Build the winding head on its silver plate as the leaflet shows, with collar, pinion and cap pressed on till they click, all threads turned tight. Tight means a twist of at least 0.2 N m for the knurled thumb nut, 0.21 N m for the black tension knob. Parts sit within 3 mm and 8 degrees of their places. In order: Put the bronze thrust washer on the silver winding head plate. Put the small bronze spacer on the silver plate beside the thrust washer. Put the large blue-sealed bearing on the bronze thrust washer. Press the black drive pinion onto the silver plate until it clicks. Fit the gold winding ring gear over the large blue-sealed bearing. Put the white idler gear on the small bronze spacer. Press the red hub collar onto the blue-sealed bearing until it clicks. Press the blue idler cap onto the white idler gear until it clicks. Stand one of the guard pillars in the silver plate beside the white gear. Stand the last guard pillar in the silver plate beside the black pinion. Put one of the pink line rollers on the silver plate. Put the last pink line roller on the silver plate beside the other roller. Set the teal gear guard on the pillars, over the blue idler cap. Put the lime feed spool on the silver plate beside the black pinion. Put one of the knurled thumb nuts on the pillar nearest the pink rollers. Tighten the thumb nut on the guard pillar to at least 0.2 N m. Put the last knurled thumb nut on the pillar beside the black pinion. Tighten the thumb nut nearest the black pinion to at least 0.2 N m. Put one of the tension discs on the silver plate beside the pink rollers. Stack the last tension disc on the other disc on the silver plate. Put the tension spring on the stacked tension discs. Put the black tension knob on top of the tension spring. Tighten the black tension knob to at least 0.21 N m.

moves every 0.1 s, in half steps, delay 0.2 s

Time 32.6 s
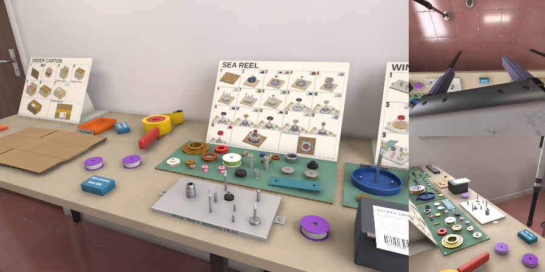C522 R400532350499600500403499525110e342490283

hold
B505499500
B516498500
B532497500
B546495500
B556494500
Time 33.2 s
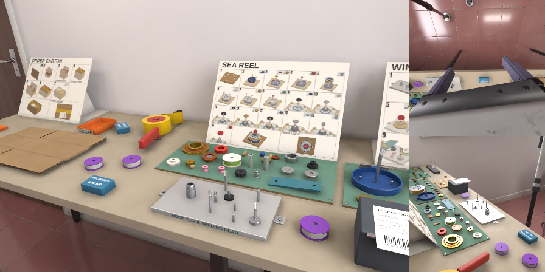C522 R402532357499600500403499525110e344490289

B560493500
B557493499
B549494499
B536496500
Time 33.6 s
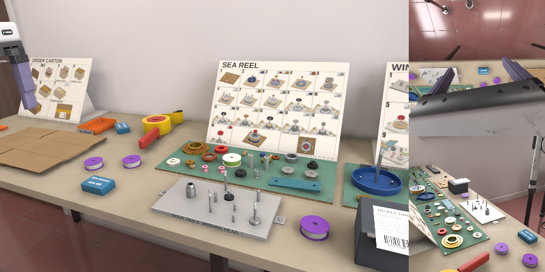C522 R410532378499600500403499525110e353490311

B520498500
hold
hold
hold
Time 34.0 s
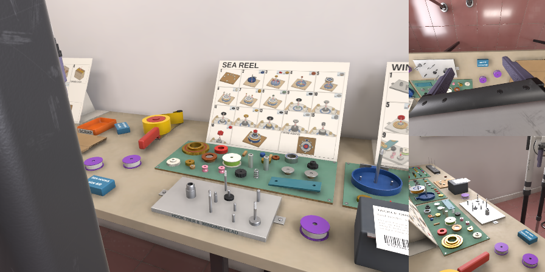C522 R414532388499600499403499525110e356490321

hold
hold
hold
hold
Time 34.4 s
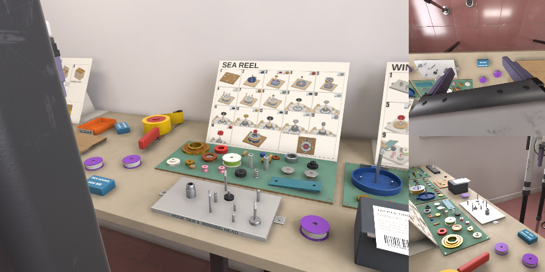C522 R414532387499600500403499525110e356490320

R509506508500498500500
R521516516500494500460
R539530530500492500460
R555542543500492500460
R570550557500492500500
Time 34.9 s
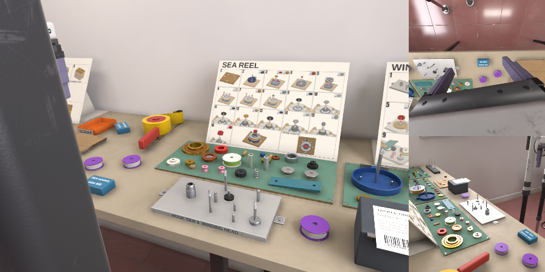C522 R417534389499600500402499522110e357489325

R577556562500490500465
R581558563500490498500
R581560563500490498500
R581560563502490500500e547502603
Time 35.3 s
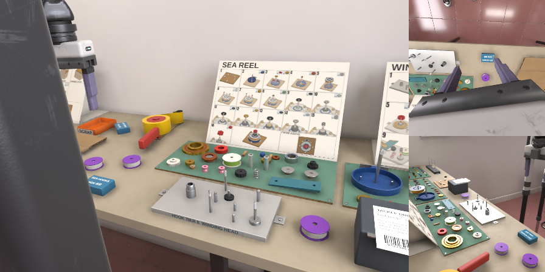C522 R433546402499600499401499515062e362488347

R579560563502488500500
R579558563502488500500
R581558565500488498500
R581560565500488498500
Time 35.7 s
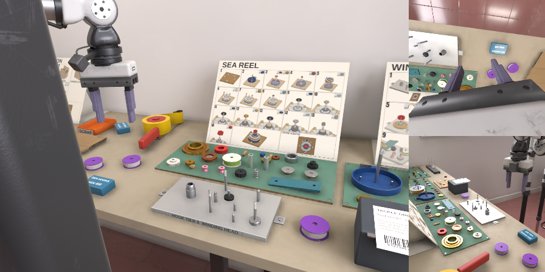C522 R449558415499600499400499507062e373490368

R581560563502490498500
R581560563502490500500
R581558563502488500500
R581560565500488500500
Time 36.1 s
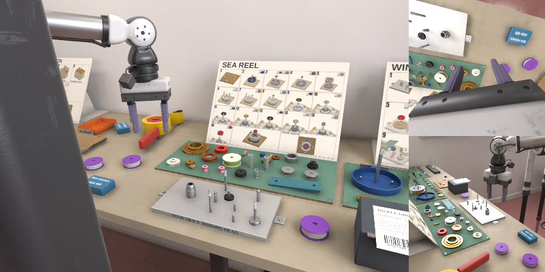C522 R465570428499600499400499500062e388496385

R581560565500490498500
R581560563502490498500
R579558563502490498500
R574556558502492500500
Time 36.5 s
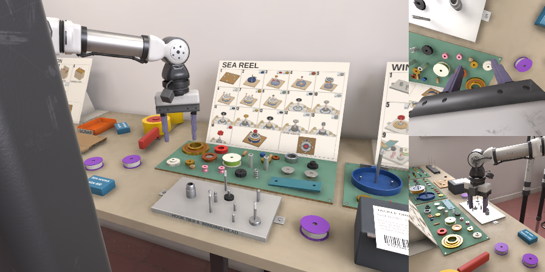C522 R480581439499600499400499493062e405505398

R563554551500492500500
R540544532500492500500
R519532516502494498500
R505518505
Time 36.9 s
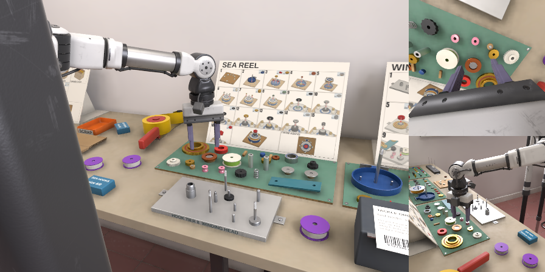C522 R494592450499600499401499487062e421513404

hold
R500502500500500500500
hold
R498498502
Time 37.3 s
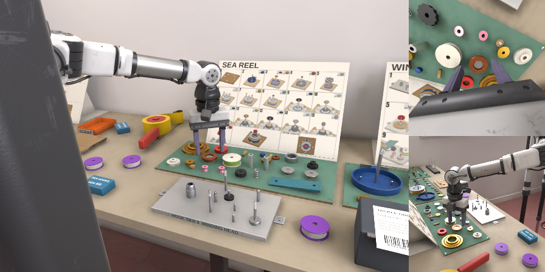C522 R495595451499600500401499485062e422515404

R497496504
R497494505
R496502507
R496512509
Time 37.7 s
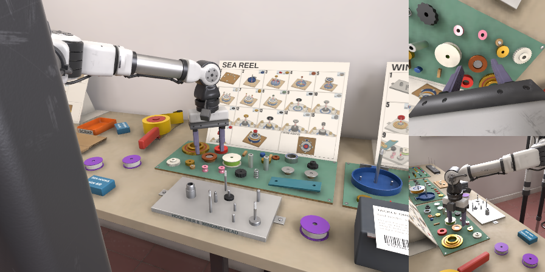C522 R495595452499600500401499485062e422514404

R498524508
R499528504
R500524500
R500514500
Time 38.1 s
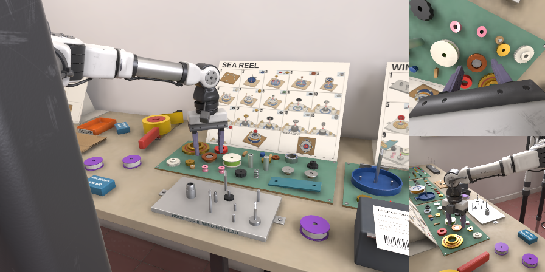C522 R494599453499600500401499485062e422517405

R500506500
hold
R500500500500500500460
R500500500500500500460
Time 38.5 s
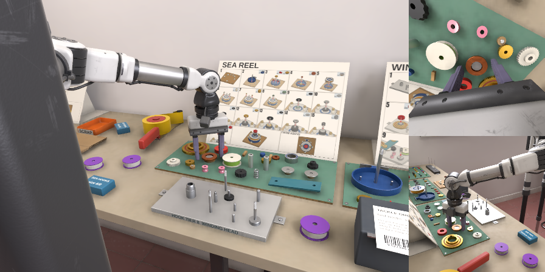C522 R494601453499600500401499485062e423518405

R500500500500500500460
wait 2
R500500500500500500460
R500500500500500500490
R500500500500500500490
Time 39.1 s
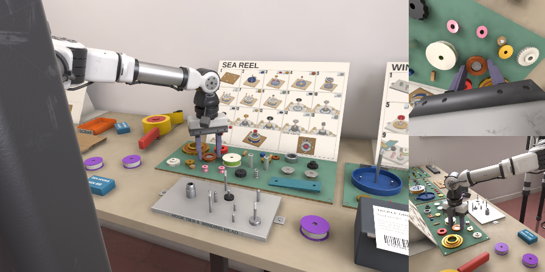C522 R494601453499600500401499485046e423518405

R500500500500500500490
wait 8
R500488500
R499476496
R493466474
R486466446
R479470418
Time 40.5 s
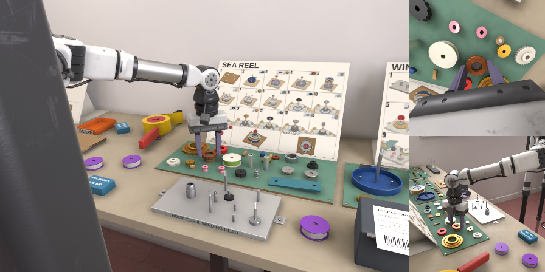C522 R493596450499600500401499485046e421515404

R475478401
R472484393
R473484391
R473484391
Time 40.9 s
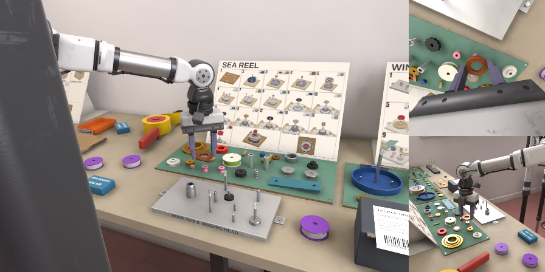C522 R489592432500600501401500485046e409509400

R472484393
R475488399
R478494414
R487508444
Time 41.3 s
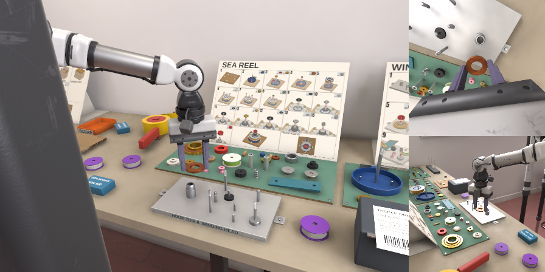C522 R483589411500600500401500485046e399503395

R495518475
R499516494
hold
hold
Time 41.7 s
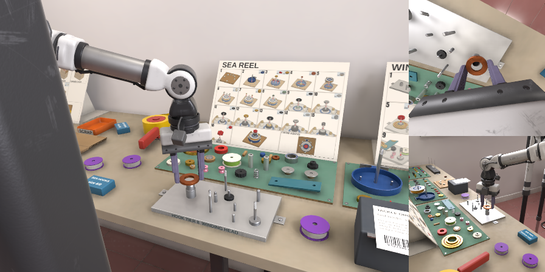C522 R482591403500600500401499485046e397504393

hold
R500500500
R502502498
R502506498
R500510500
R500510500
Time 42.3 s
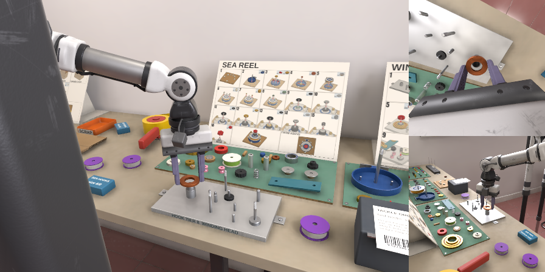C522 R482592403499600500401499485046e398504394

R500510500
R500512500
R500512500
R500512500
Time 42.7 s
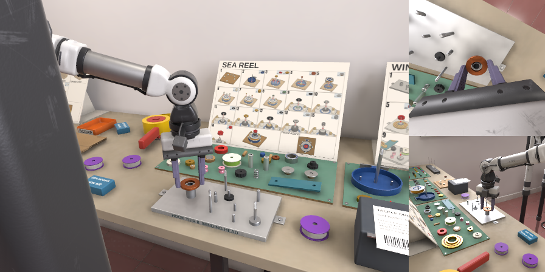C522 R482595403500600500401499485046e398505394

R500512500
R500512500
R502512500
R500512500
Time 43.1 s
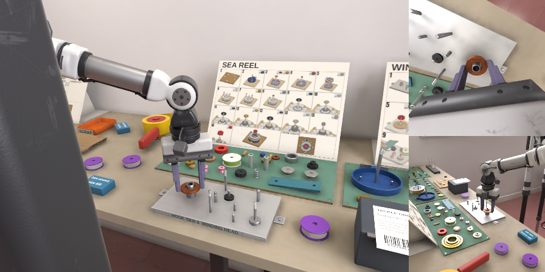C522 R482597403500600500401500485046e398507394

R500512500
R500512500
R500512500
R500510500
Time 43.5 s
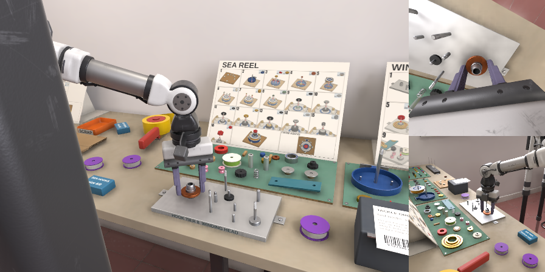C522 R482599403500600500401499485046e399508395

R500508500
hold
hold
hold
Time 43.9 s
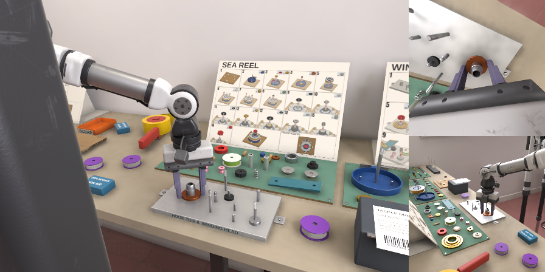C522 R482601403500600500401499485046e399509395

R500500500500500500510
R500500500500500500509
hold
hold
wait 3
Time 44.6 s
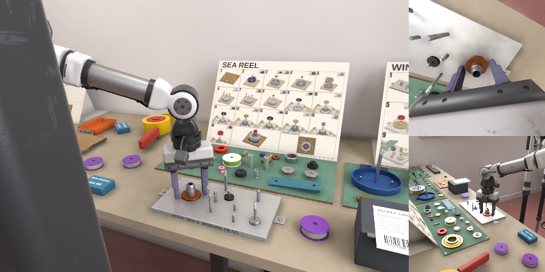C522 R482601403500600500401500485055e399509395

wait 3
R500488500
R502474500500498500500
R509450506500490500500
R519434516500478500500
R544434533500470500500
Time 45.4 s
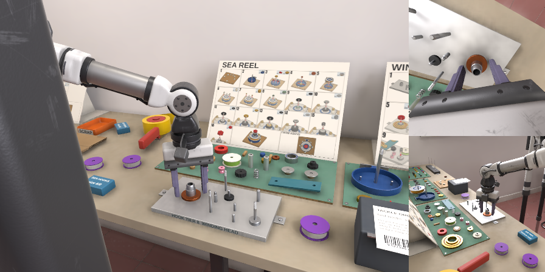C522 R482598403500600500401500484055e399506395

R568448550500466500500
R584468561500464500500
R587486566500462500481
R591498567500460500500
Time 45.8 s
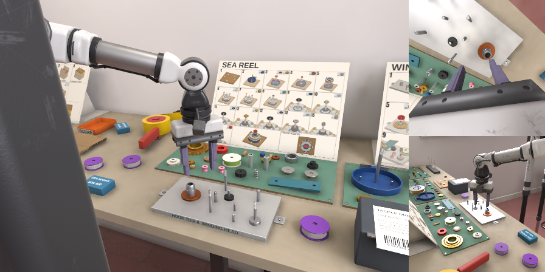C522 R492586411500600500407500463055e409502399

R591506567500460500500
R589510567500458500500
R589512567502458498500
R589514567502458498500
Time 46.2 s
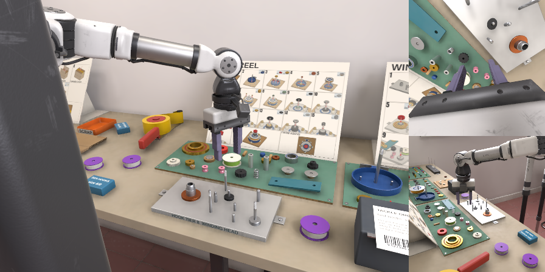C522 R511585425499600499421499439037e429506405

R588514568502458500500
R588516568502460500500
R587520566502462500500
R577530556502464498500
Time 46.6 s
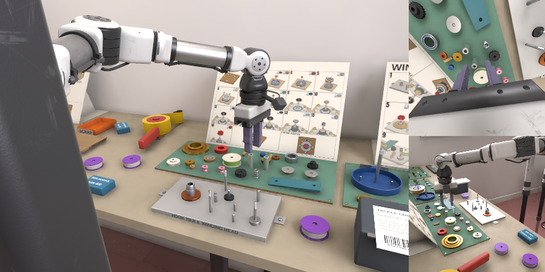C522 R529588439499600499443499418036e450512406

R560540547502466498500
R535542529502472500500
R514534513502478500500
R501518504
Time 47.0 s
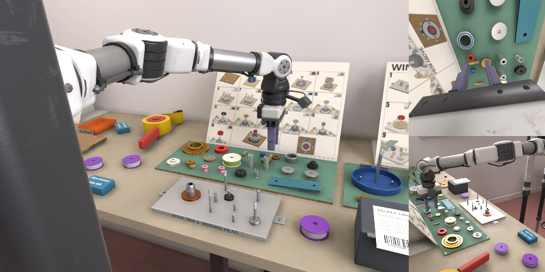C522 R544594449500600499465499406036e469519403

hold
hold
hold
R500506500500504500500
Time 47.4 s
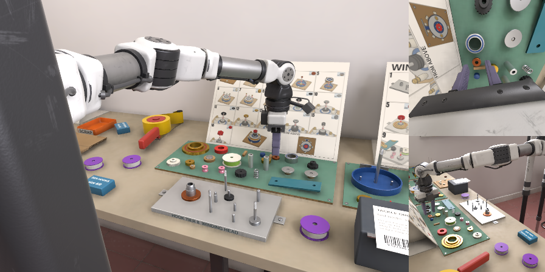C522 R544597450500600500471500404036e470520402

R502512500502510500500
R502520498502510500500
R502524498500508500500
R500522500
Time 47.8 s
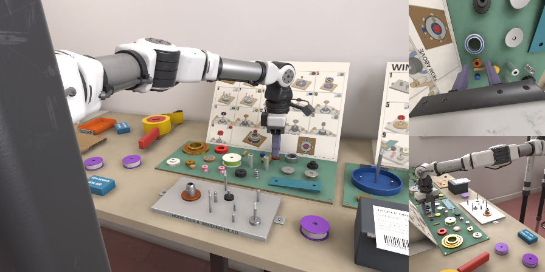C522 R545599450500600501467501406036e470522402

R500514500
R500508500
hold
R500500500
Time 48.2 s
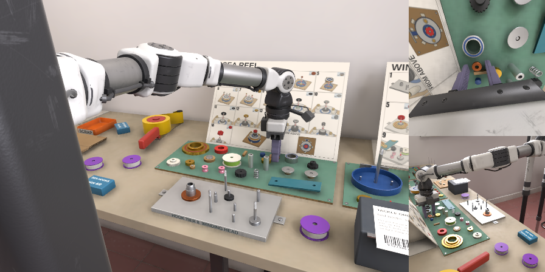C522 R545602450500600501465500406036e471524402

R500498500500500500464
hold
R500500500
hold
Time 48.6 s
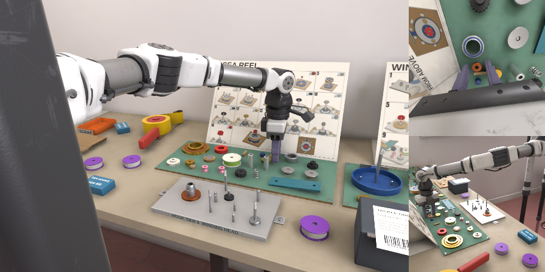C522 R545602450500600501465500406028e471524402

hold
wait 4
R500490500
R498478498
R492456490500498500500
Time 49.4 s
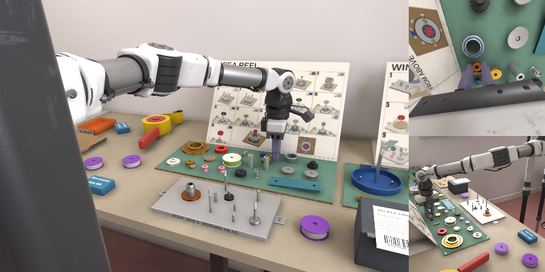C522 R545602450500600501465500406019e471523402

R480442478
R461440458500496500500
R443452438500496500500
R433466426498494500500
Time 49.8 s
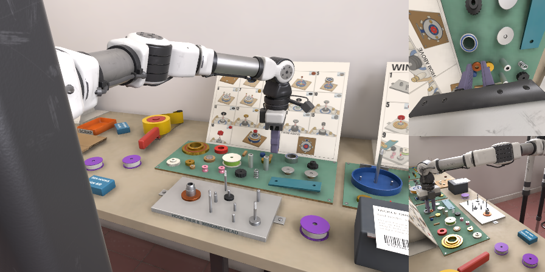C522 R539591444500600501467501406019e462516405

R430474423498494502500
R428480421498494502500
R428480421498494502500
R428482421498494500500
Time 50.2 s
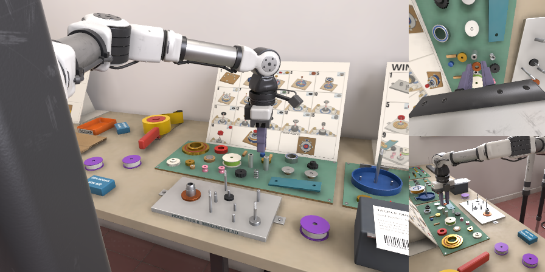C522 R527586430500600501470501405019e442507406

R430482421498494500500
R430484419498494500500
R428488419498494502500
R428500421498494502500
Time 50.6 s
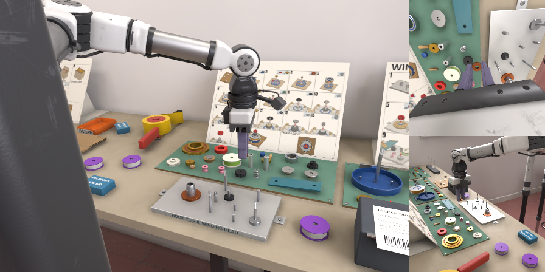C522 R512582414500600501474501403019e426500403

R431514425498494502500e436496481
R449536441498494500500
R465552458
R482548480500496500500
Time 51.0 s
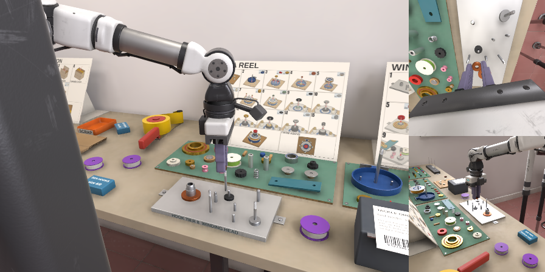C522 R498586398500600500479500402019e413498400

R493534493
R500516500
R500506500
hold
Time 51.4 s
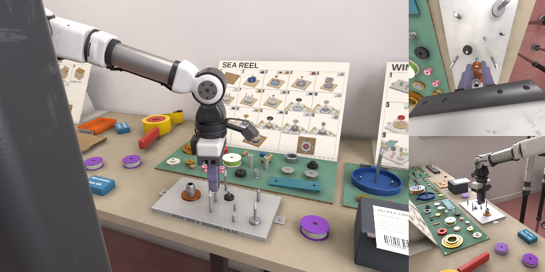C522 R497592396500600500480500402019e412502400

R500500500
hold
R502502500
R500504500
R500508500
R500510500
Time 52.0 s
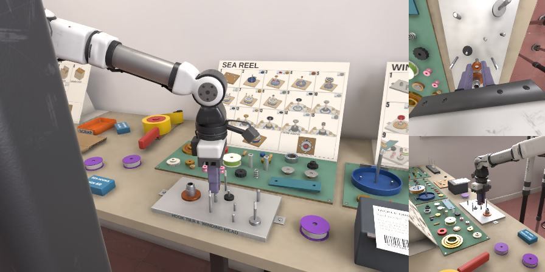C522 R497593396500600500480500402019e413502400

R500512500
R500512500
R500512500
R500512500
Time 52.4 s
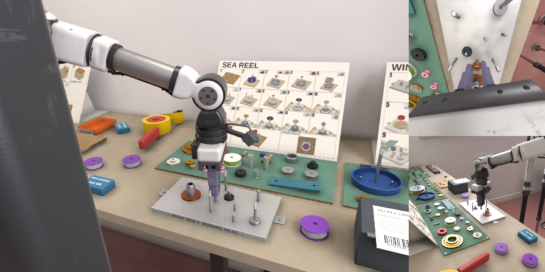C522 R497595396500600500480500402019e413503401

R500512500
R500512500500500502500
R500512500
R500512500
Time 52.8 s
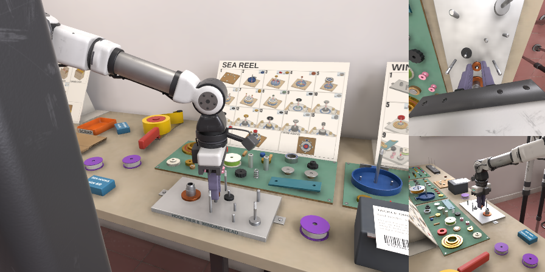C522 R497597396500600500480500402019e414505401

R500512500
R500512500
R500512500
R500508500
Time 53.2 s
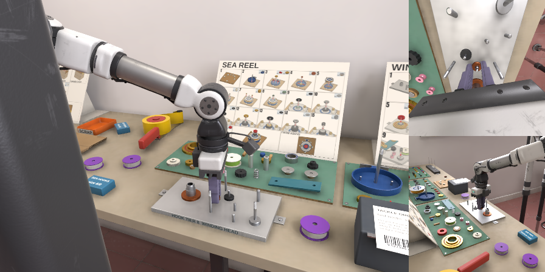C522 R497600396499600500480500402019e414506402

hold
hold
R500500500500500500510
hold
hold
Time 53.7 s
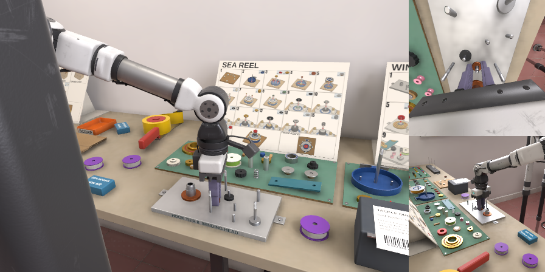C522 R497601396499600500480500402021e414507402

hold
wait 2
R500488500
R500472500
R500444500
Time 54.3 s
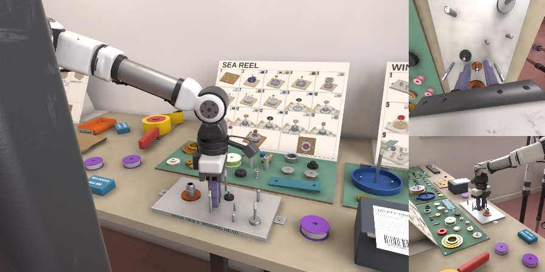C522 R497600396499600500480500402029e414506402

R502424502
R521416518500504500500
R544426537500506500500
R566458556500510500500
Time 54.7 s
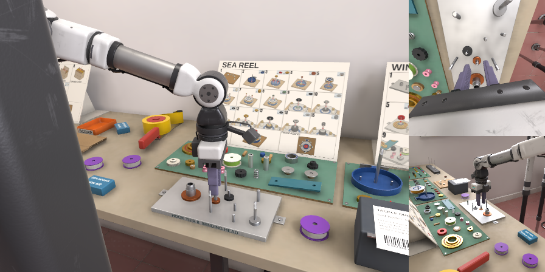C522 R497589396499600500480500402029e413499400

R581488567500512500523
R588510572500514500500
R587520574500514500500
R588524572500514500500
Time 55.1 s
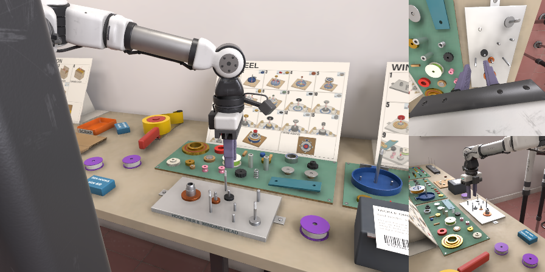C522 R511581408499600500473500404029e427500404

R587524574502514500500
R587524574502514498500
R587524574502514498500
R585524574502514498500
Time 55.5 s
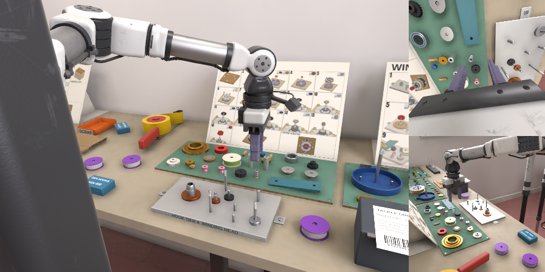C522 R529586423499600500463499407052e446507406

R585524574502514500500
R580524569502514500500
R570526559502512498500
R545526540502510498500
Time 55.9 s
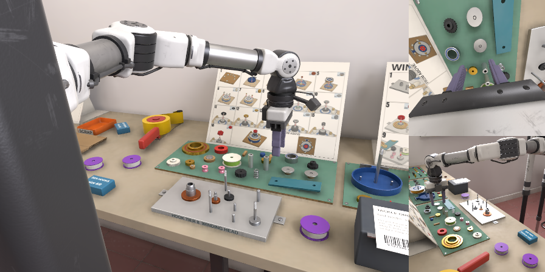C522 R546590438499600500454499411052e469516403

R520526520502508498500
R507516507
hold
hold
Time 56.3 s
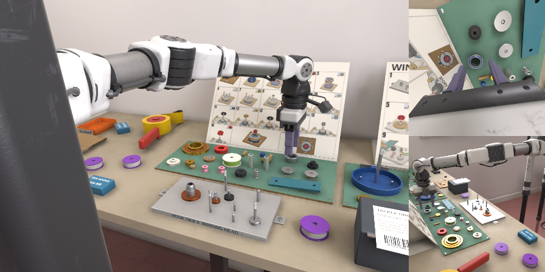C522 R554595445499600500448500414052e479521399

hold
R500506502
R500512502
R500522500
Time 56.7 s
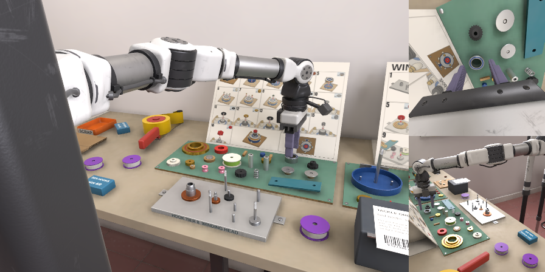C522 R555595445500600501448500414052e479521399

R500528500
R500526500
R500518500
R500508500
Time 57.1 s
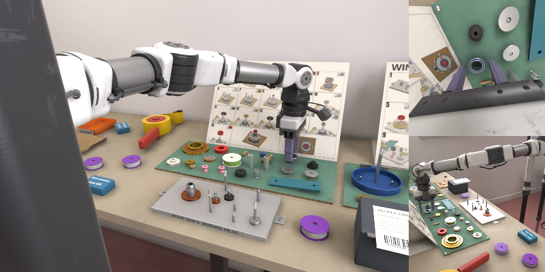C522 R555600445500600501448500414052e480524399

hold
hold
R500500498500500500460
R500500498500500500460
R500500500500500500460
